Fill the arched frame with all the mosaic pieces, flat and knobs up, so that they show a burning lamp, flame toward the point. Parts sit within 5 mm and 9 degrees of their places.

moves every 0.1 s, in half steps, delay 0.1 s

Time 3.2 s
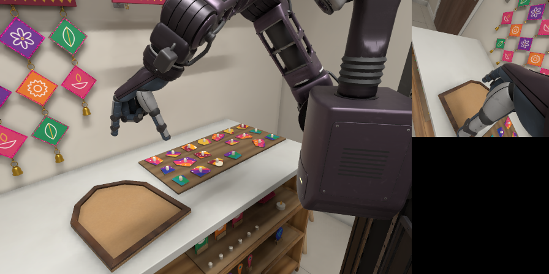C524 R469542349500600500403500524061t513489603i513589604m505537563r492533556l482532551e527484400

R503502495496502499500
R507508491487508496500
R512512484475514492500e501500506
R517516477464522487500e501500508
R520516471453530483500e500500512
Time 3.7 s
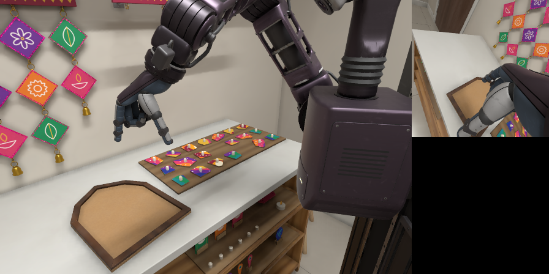C524 R471544346504599487405508531061t513489603i513589604m505537563r492533556l482532551e527484401

R523516464444538476500e498502516
R524514460435548469500e499502520
R526506456428560464500e497504523
R522498456423572457500e498504527
R514488460418582447500e498504529
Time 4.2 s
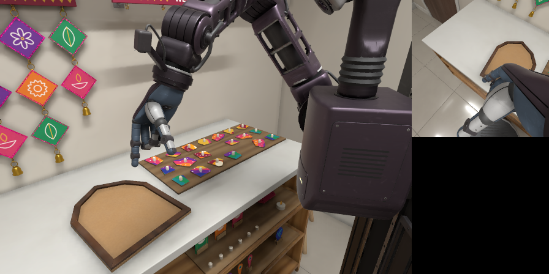C524 R477546334509573432432554550061t513489603i513589604m505537563r492533556l482532551e527485405

R503480467414590438500e498506531
R491474477411600430500
R478472491412608422500
R467474509410614412500
R457482526410616408500
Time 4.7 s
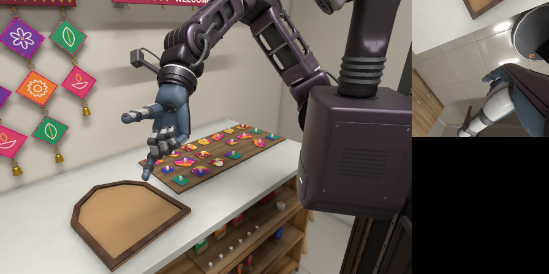C524 R473538328456514411518598507061t513489603i513589604m505537563r492533556l482532551e527486413

R450492546409618404500
R450506562409620402500
R455520577409620402500
R462532586412618408500e503510534
R473544593415618413500e504510530
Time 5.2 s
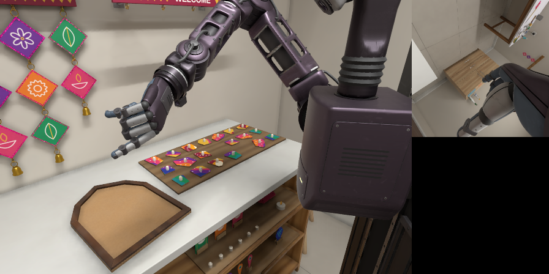C524 R459540346408534481529527408061t513489603i513589604m505537563r492533556l482532551e527489422

R486552597417618419500e506510527
R500560597425614428500e506510527
R511560591432610437500e505508523
R523560588439606444500e505508521
R530558581449600453500e505508520
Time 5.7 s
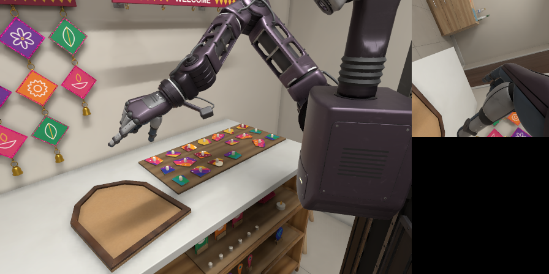C524 R459557372454587515431475433061t513489603i513589604m505537563r492533556l482532551e528492430

R536552569460590461500e504506516
R537544559469580468500e504506512
R536536549476568473500e503504510
R532530538483554480500
R526520527488540486500
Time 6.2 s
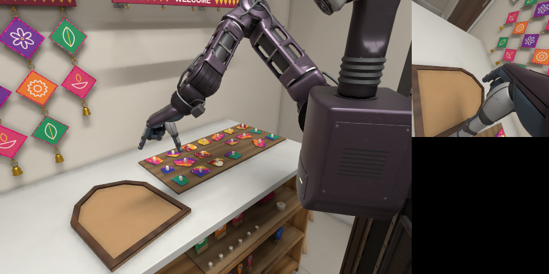C524 R469569389492600504400491505061t513489603i513589604m505537563r492533556l482532551e529494435

R518512515493526491500
R509506507497514494500
hold
hold
hold
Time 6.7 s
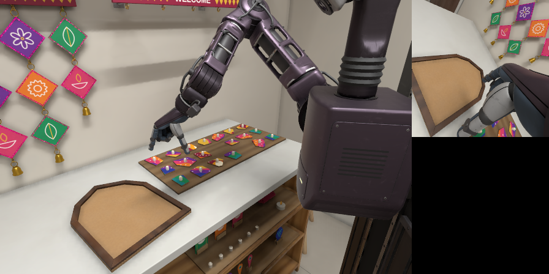C524 R473572393498600500403498523061t513489603i513589604m505537563r492533556l482532551e529494436

hold
hold
hold
R501498496
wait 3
R502510512t500510501i500490501e497516521
R504522530t500512501i500489501e497538547
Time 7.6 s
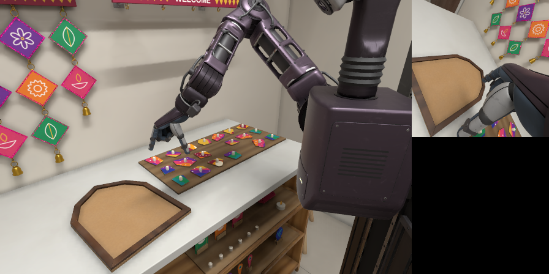C524 R473572393498600500402498522060t513490603i513588604m505537563r492533556l482532551e529494436

R506536552500498502500t500514501i500486501e501566575
R506546568t500512500i500487500e511590591
R508556580t500512500i500487500e526602597
R509562588502498502500t500512500i500489500e539606589
R511564591t500504500i500496500l500500499e555606583
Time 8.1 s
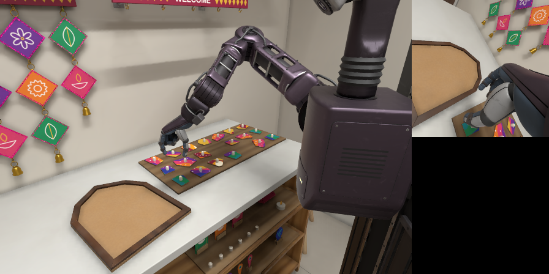C524 R474583409497600500402497521028t513511605i513566605m505537563r492533556l482532551e532512455

R511562589t501518496i502482496m500500498r500501498l500500498e565596569
R510554579500500502500t500502500i500498500m501500500r500501500l500501500e564580551
R507544564t500501500i500499500m500500501e553556533
R504530544i499506501m500500501r500500501l500500501e537532519
R504520528502500502500
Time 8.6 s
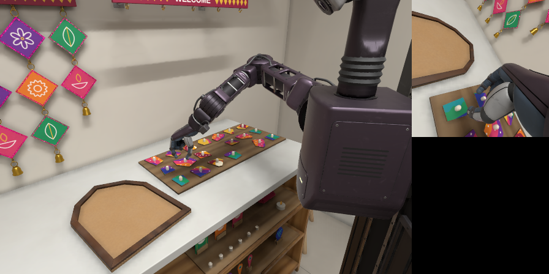C524 R476598430496600501402496520016t513519604i513558605m505537563r492534555l482533550e546534471

R502508512
hold
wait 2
Rt500507499i500494499m500500499r500500499l500500499
Rt500501500i500499500m499500500r500499500l501500500
Rt501510498i501492498m500500499r500500499l500500499
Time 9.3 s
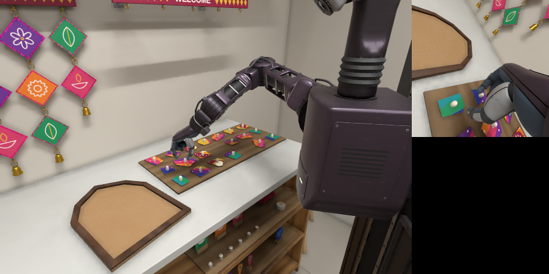C524 R477599433495600501402495520015t513520604i513559605m505537562r492534555l482533550e549537472

Rt500498501i500502501m500500501r500500501l501500500
Rt500506499i500494499m500500499r500500499l500500499
Rt499495501i499504501m500500501r500500501l500500501
hold
hold
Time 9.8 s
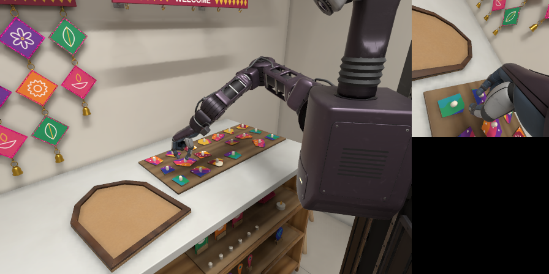C524 R477599433495600501402495520010t513523604i513556605m505536562r492534555l482533550e549537472

R502510500500494500500
R507520503500490500500
R509530507500486500500
R511534506500484500500e522532509
R509528505500488500500
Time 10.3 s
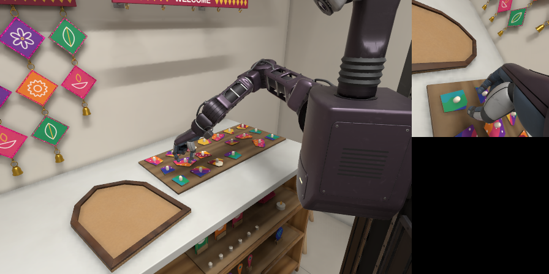C524 R478604434495600501401495512015t512520604i513559605m505536563r492534556l482533551e551539473

R507520503500492500500
hold
hold
R500500500
hold
R500502498
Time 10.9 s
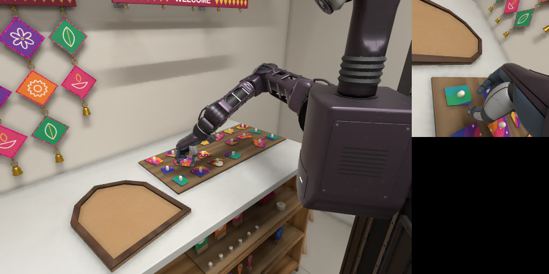C524 R479608435495600501400495507015t512520604i513559605m505536563r492534556l482533551e553543474

R490508489
R482518485t500501500
R475526481t500503500i500499500m500500499r500500499l500500499
R477530483i500497500
R486530488i500498500
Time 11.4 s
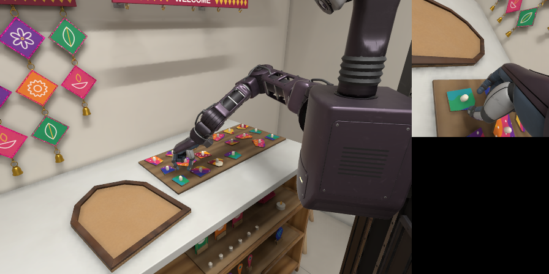C524 R476611433496600501400495507014t512521604i513559605m505536563r492534556l482533550e548544473

R495528495i500498500
R499522496t500502500
R500514498t500499500i500501500m500500501
R500506498t500502500i500499500m500500499
Rt500499500m500500501
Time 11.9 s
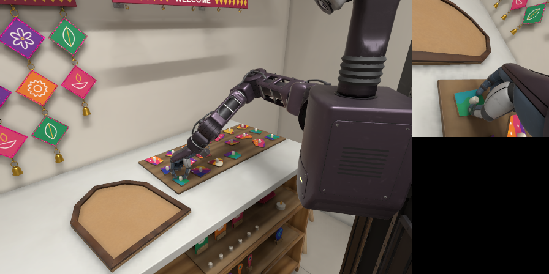C524 R473618431495600501400495507010t512524604i513556605m505536562r492534555l482533550e544547472

hold
Rt500504500i500496500m500500501
hold
Rt500505500i500496500
Rt500504500i500496500
Rt500504500i500496500
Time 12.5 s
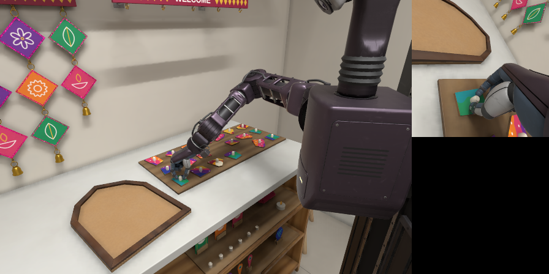C524 R473618431495600501400495507004t513527604i513552605m505536563r492534555l482533550e544547472

Rt500501500i500498500
Rt500502499i500498499m500500499
R500494498m500500498r500500499l501500499
R500486498
R500472498r500500499
R502464498m500500499
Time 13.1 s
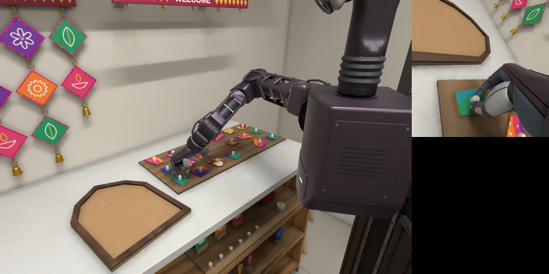C524 R473617431495600501400495507003t512528604i513551605m505536561r492534554l482533549e544547472

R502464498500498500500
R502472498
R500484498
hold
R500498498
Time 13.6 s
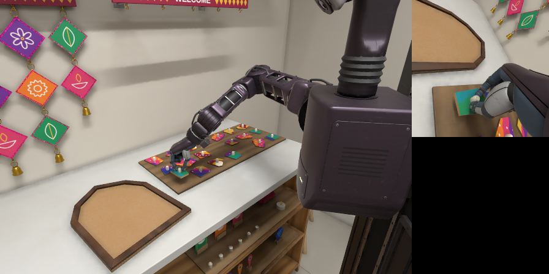C524 R474610431495600500400495506003t512528604i513551605m505536560r492534554l482533549e546544472

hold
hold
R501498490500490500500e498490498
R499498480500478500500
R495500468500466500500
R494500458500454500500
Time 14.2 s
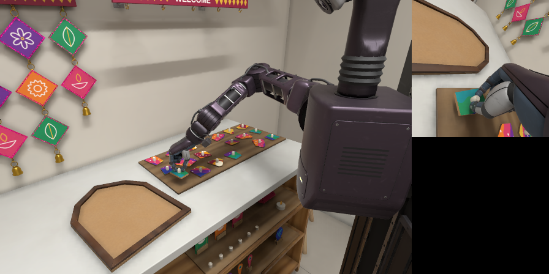C524 R473609429495600500400495496003t512528604i513551605m505536560r492534554l482533549e546542472

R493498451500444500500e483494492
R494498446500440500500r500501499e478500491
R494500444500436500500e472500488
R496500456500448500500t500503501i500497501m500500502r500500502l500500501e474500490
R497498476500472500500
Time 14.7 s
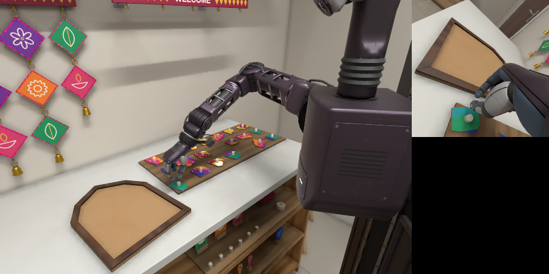C524 R471610416496600498415496447000t513530604i513549605m505536560r492534553l482533549e540541470

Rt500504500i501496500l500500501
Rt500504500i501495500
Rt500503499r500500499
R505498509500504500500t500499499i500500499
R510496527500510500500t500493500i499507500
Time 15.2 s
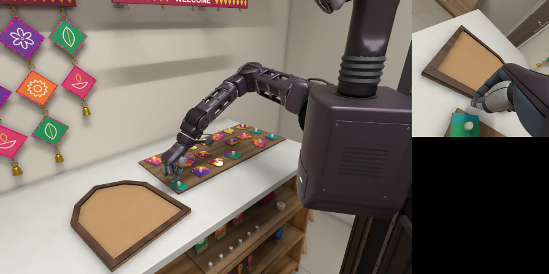C524 R471609414497600497419496441000t513534605i514545606m505536562r492534555l482533550e538541469

R517494546500516500500t500488500i499513500r500500501
R521492558500522500500t500488500i499513500r500500501
R518492552500520500500i499508500
R513494536500514500500t500496500
R507496517502508500500
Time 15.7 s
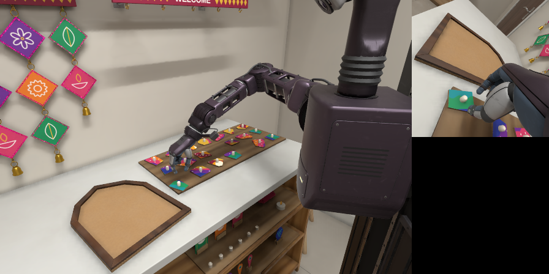C524 R475608427496600497411495454014t513521604i513558605m505536562r492534556l482533550e549542473

R503498506
hold
R500500498
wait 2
R494508487
R489518477t500502500i500498500
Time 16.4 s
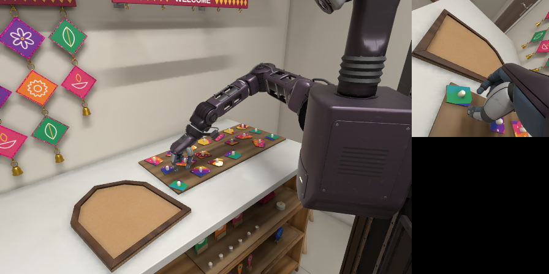C524 R476608428496600498410496457015t513520604i513559606m505536562r492534556l482533550e551542474

R486526472
R488532473t500501500
R491532483t500502499i500497499m500500499r500500499
R497528492t500501500i500499500m500500501r499500500
R499520496t500502500i500497500m500500499r500500499
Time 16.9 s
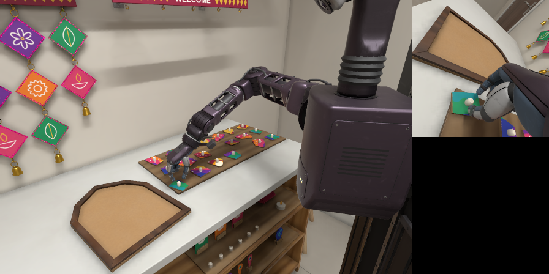C524 R473615423497600498410496456012t513522604i513556605m505536562r492534555l482533550e544546472

R502514498t500501500i500498500r500500499l500500499
R500508498i499500500m500500501r500500501l500500501
Ri500501500m500500501r500500501
Rt500499500l500500501
Rt500503500i501495500
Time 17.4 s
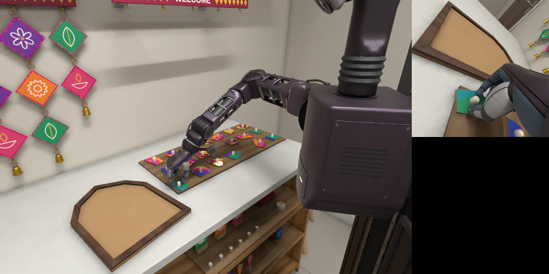C524 R472618423496600498410496457009t513524604i513555605m506536562r492534556l482533551e543548471

hold
Ri500495500
Rt499503501i500495500
Ri500495500
Rt500502500i500498500
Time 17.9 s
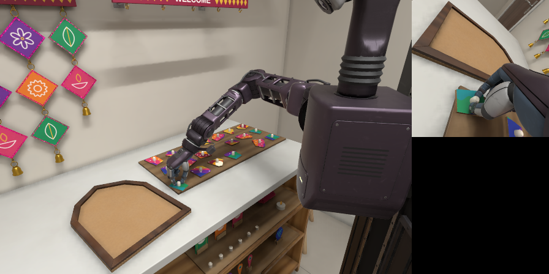C524 R472618423496600498410496457004t513526605i513549606m506536562r492534556l482533551e543548471

R502498498i501497499m500500499r500500499l500500499
R502492498t501502499r500500498l500500498e502492500
R502486498m500500498e504488501
R502474498i500498499e504482501
R500466498
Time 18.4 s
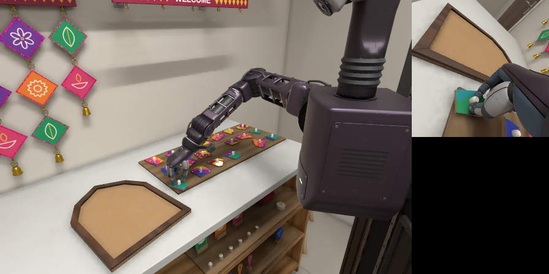C524 R473616423496600498410496457004t513526605i514548606m506536561r492534554l482533549e543546471

R500464498
R502472498
R502482498
hold
hold
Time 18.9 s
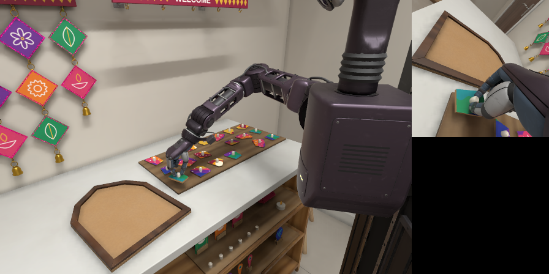C524 R473609423496600498410496457004t513526605i513549605m506536560r492534554l482533549e545542472

hold
R499500490500490500500
R497498480500478500500
R496498470500466500500
R494500460500456500500
R493500453502446500500
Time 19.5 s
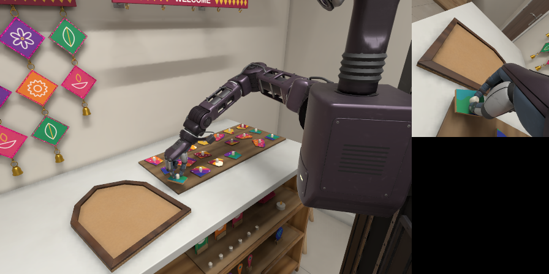C524 R472609419497600498417496444004t513526605i513549605m506536560r492534554l482533549e542541471

R494500448502440500500
R494498446500438500500
R494498446500438500500
R494498446502436502500
R494500446502438502500
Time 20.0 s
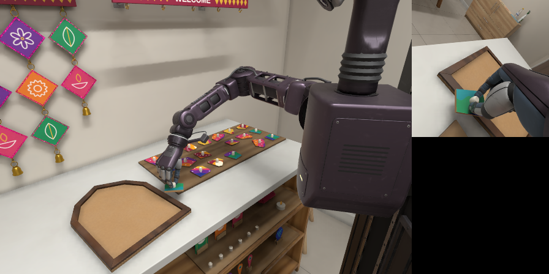C524 R470609407499600497456497410004t513526605i513549605m506536560r492534554l482533549e530545465

R494500446502438500500e443518458
R494500448500440500500e440512452
R495506452500446502500
R496512462502456502500
R498514472502470500500
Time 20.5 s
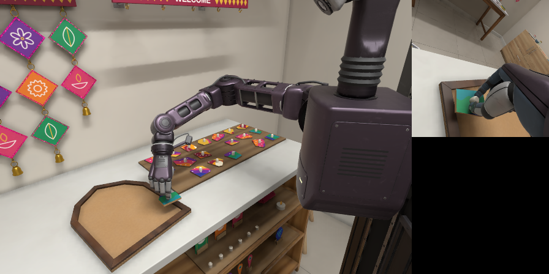C524 R469610394499600497509498400004t513526605i513549605m506536560r492534554l482533549e516550454

R499512482500480500500
R499506490
hold
hold
hold
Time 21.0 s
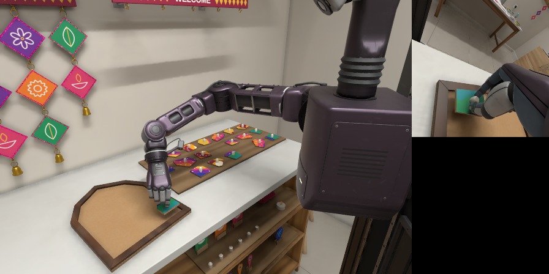C524 R468612390500600498525498403004t513526605i513549605m506536560r492534554l482533549e512552449

R502504500502500500500
R504510497
R504516497502498502500
R502516498
R500516498
R500514498
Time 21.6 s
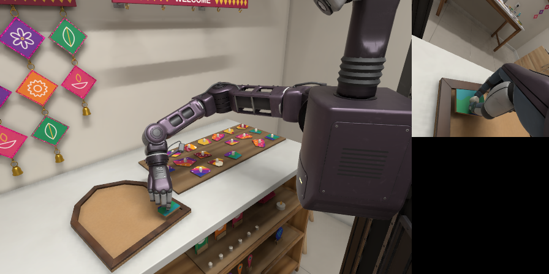C524 R468615390499600499526499403004t513526605i513549605m506536560r492534554l482533549e511554449

R504508497
R506504497
R508502499
R508500499
R506500499
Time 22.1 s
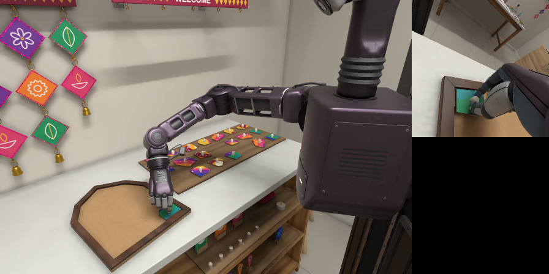C524 R469618390499600499526499403004t513526605i513549605m506536560r492534554l482533549e512555449

hold
R502502498t500501500i500499500
Rt500499500i500501500
Rt500497500i500503500
Rt500495500i499505500
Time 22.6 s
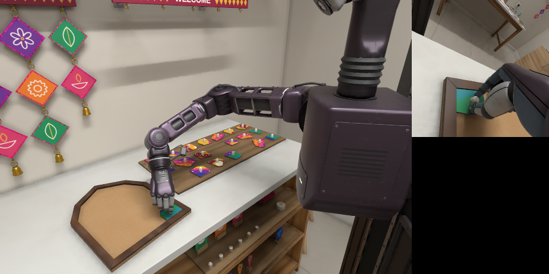C524 R470618390499600499526499403004t513526605i513549606m506536560r492534554l482533549e512555449

Rt500495500i499507500m500500501r500500501l500500501
Rt500498500
Rm500500502r500500501
Rr500500501l501500501
hold
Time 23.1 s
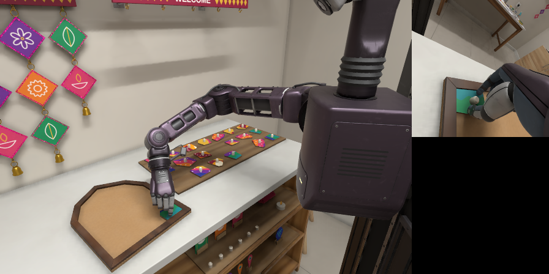C524 R470618390499600499526499403012t513521605i512557606m506536562r492534555l482533550e512555449

R502496498t500499500i500502500
R502488498
R500476500
R498466500496500499500
R494458503493500497500
R480462515495500497500e495484497
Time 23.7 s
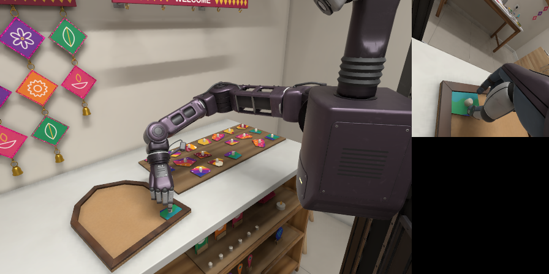C524 R469613390500600497526497403014t513521605i513558606m506536562r492534555l482533550e512554450

R469468523
R476482516
hold
hold
hold
hold
